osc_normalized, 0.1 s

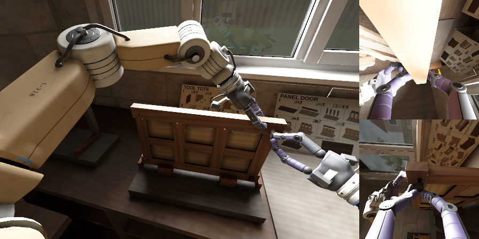R 499 -46 326, 54 84 1, 2 0 -100, 3, tips 0 -9 146, 0 10 147. L 537 3 350, 25 -67 -70, 96 25 11, 19, tips 0 20 146, 0 -16 145. Base. Head 29 34. Camera 97 42 608, 72 39 -57, 48 -88 0

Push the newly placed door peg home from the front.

[0.000, 0.000, 0.000, 0.000, 0.000, 0.000, 1.00, 0.000, 0.017, -0.004, 0.000, -0.015, -0.007, 0.000, 0.000, 0.000, 0.000, 0.000, 0.000, 0.93, 0.000, 0.000, 0.000, 0.000, -0.008, 0.006, 0.000, 0.000, 0.000, 0.000, 0.000]
